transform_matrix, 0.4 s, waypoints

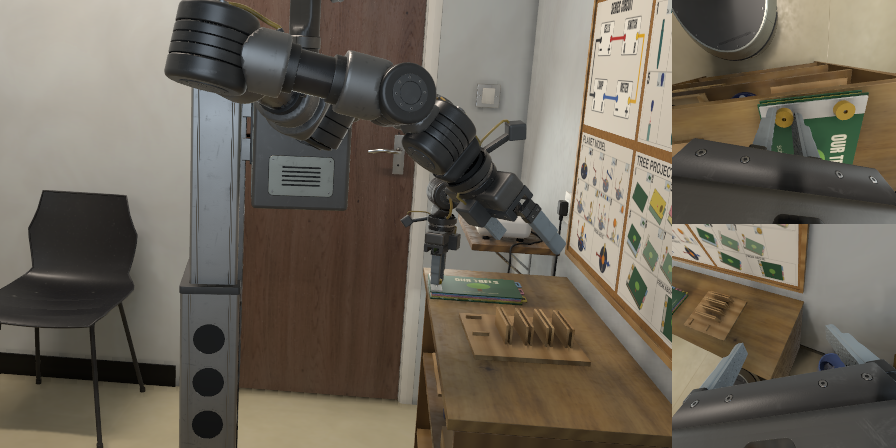R 343 -524 315, 71 25 -66, 38 -92 6, 110. L 406 206 43, 0 0 -100, 50 87 0, 23. Base. Camera -36 -1546 544, 11 97 -21, 99 -10 5
right matrix: 0.597 0.383 0.705 0.343 0.300 -0.922 0.246 -0.524 0.744 0.065 -0.665 0.315; gripper: 0.110
left matrix: -0.867 0.499 -0.003 0.406 0.499 0.867 0.002 0.206 0.004 0.000 -1.000 0.043; gripper: 0.023
base: 0.000 0.000 0.000

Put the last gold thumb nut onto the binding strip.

left matrix: -0.867 0.499 -0.003 0.407 0.499 0.867 0.002 0.206 0.004 0.000 -1.000 0.039; gripper: 0.000
